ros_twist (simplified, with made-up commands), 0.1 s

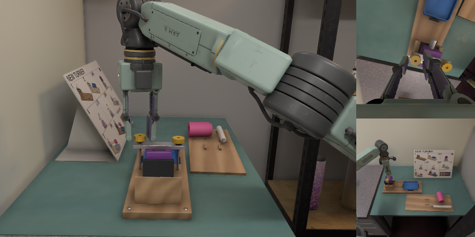R 754 -36 173, 0 0 -100, -94 -34 0, 35. Base. Camera 636 628 392, 5 -96 -27, -100 -6 3

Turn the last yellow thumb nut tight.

twist: {linear: {x: 0.000, y: 0.000, z: 0.004}, angular: {x: 0.01, y: 0.01, z: 2.27}}
gripper: {position: 0.035}
cmd_vel: {linear: {x: 0.000, y: 0.000}, angular: {z: 0.00}}
